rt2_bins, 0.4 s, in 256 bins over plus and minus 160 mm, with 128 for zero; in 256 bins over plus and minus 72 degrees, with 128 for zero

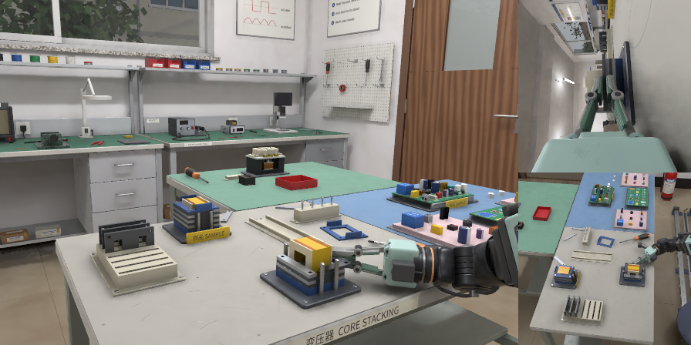R 571 -12 44, 71 71 -1, 0 -1 -100, 6. Base. Camera 25 510 343, 83 -52 -19, -53 -85 2

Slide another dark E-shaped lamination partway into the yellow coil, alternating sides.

0 128 125 128 128 128 128 200 128 128 128
